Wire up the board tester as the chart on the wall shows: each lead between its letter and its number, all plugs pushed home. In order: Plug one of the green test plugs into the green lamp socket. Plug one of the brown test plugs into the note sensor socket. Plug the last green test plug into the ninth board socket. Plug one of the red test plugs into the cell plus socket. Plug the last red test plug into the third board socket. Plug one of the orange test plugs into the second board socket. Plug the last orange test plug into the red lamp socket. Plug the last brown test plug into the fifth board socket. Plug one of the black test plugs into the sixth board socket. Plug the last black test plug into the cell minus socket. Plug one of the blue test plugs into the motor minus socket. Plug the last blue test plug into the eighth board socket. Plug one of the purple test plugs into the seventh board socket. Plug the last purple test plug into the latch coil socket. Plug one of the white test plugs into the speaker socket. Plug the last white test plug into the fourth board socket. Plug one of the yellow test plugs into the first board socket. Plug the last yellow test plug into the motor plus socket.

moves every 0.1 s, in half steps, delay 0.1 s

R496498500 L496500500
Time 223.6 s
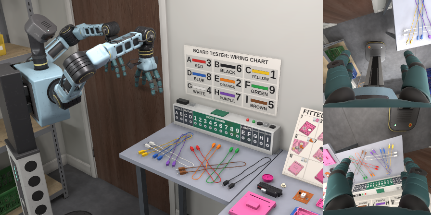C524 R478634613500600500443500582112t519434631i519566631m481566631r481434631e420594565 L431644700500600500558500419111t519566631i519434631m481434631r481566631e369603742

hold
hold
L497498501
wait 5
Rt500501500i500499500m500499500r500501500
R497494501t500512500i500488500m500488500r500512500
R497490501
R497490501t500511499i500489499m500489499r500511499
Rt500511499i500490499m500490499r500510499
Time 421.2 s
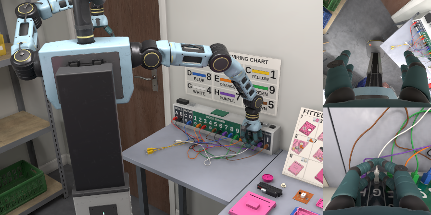C524 R593719630499600499422500563000t518497631i519506632m481509630r481488631e550605607 L422600676500600500599500512111t519566631i519434631m481434631r481566631e355560642

R517498517
hold
R511498511503500497500
hold
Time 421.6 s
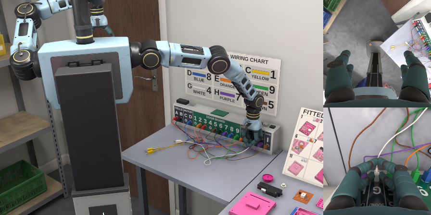C524 R594718632499600499422500563000t518497631i519506632m481510630r481488631e549607608 L422600675500600500599500512111t519566631i519434631m481434631r481566631e355560642

hold
R508498507i500458464
R505498504t500519487i500467476m500470480r500531480
R502498501t500501496i500490492m500489494r500512494
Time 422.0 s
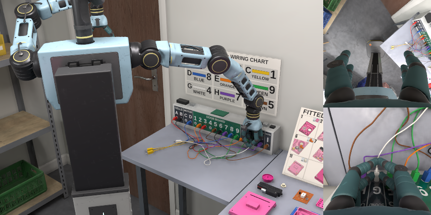C524 R594719632499600499422500563000t518498631i519506632m481510630r481488631e549607608 L422600675500600500599500512111t519566631i519434631m481434631r481566631e355560642

R500498500t500488500i500508498m500505500r500497500
R497500497t500488501i500511500m500507501r500495501
R496498494i500510501m500507501r500495501
R493490491t500495501
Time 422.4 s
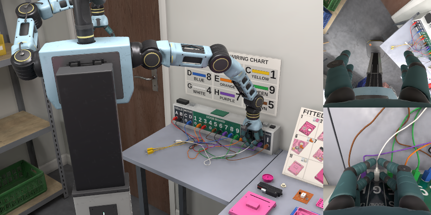C524 R594719632500600500422500563006t518488630i519511630m481513631r481485631e550605608 L423600676500600500599500512111t519566631i519434631m481434631r481566631e355560642

R490482492m500505501r500497500
R489466494500498500500r500497500
R485456494500494500500m500501500r500499500
R468460501499482502500r500501500
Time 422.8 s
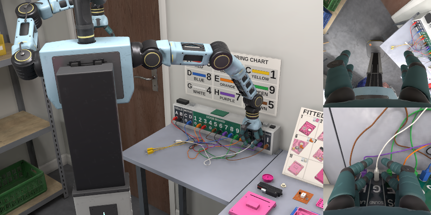C524 R593716631501600500422501563017t518483631i519516631m481518631r481482631e550602607 L422600676500600500599500512111t519566631i519434631m481434631r481566631e355560642

R443472508499468502500m500499500
R415486521499448502500m500499500
R393494534502434501500
R379498544502422501500
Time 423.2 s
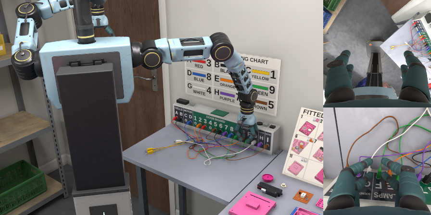C524 R585711632500600499413501549017t518483631i519517631m481517631r481483631e551592606 L422600676500600500599500512111t519566631i519434631m481434631r481566631e355560642

R372498550502416501500e499488502
R371496554499414502500
R370498555499414502500
R369498553500414500500
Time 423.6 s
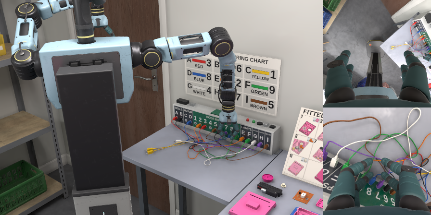C524 R564711640500600500400500503017t518483631i519517631m481517631r481483631e550588606 L422600676500600500599500512111t519566631i519434631m481434631r481566631e355560642

R367500552502414501500
R366498554502414501500
R363498557502414501500
R363498557500414500500
